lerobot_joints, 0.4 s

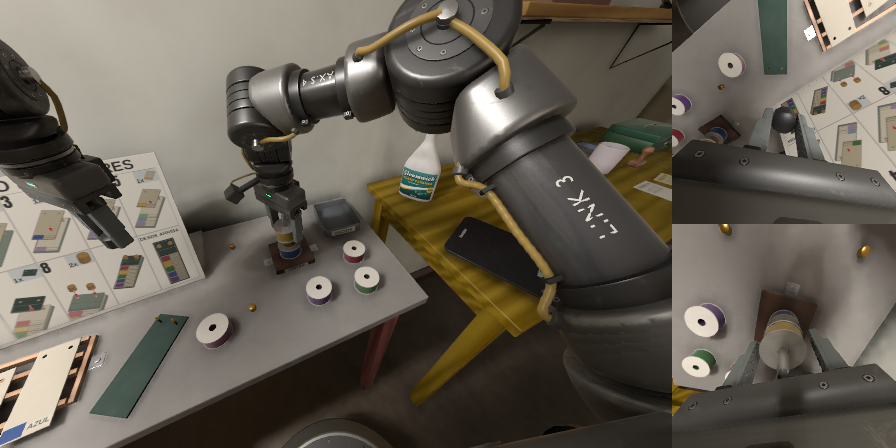R joints 124 -12 -120 75 -62 42 -135, 532 49 91, 0 0 -100, 73 69 0, 67. L joints 150 37 -127 117 -74 42 133, 431 298 201, 0 0 -100, 47 88 0, 30. Torso joints 562. Base. Camera 134 -12 446, 74 -11 -66, -14 -99 0
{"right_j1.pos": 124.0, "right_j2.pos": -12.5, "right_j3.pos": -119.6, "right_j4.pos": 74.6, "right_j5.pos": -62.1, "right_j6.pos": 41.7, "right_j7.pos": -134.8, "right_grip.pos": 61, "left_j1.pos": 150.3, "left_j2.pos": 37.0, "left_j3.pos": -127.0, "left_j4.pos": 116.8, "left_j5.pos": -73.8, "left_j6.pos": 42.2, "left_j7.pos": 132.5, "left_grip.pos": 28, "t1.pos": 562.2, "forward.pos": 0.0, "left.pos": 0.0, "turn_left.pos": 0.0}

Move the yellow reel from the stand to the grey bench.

{"right_j1.pos": 124.1, "right_j2.pos": -12.4, "right_j3.pos": -119.5, "right_j4.pos": 74.8, "right_j5.pos": -62.2, "right_j6.pos": 41.6, "right_j7.pos": -134.7, "right_grip.pos": 44, "left_j1.pos": 150.2, "left_j2.pos": 37.0, "left_j3.pos": -127.0, "left_j4.pos": 116.7, "left_j5.pos": -73.8, "left_j6.pos": 42.1, "left_j7.pos": 132.5, "left_grip.pos": 20, "t1.pos": 562.1, "forward.pos": -0.2, "left.pos": 0.0, "turn_left.pos": 0.0}
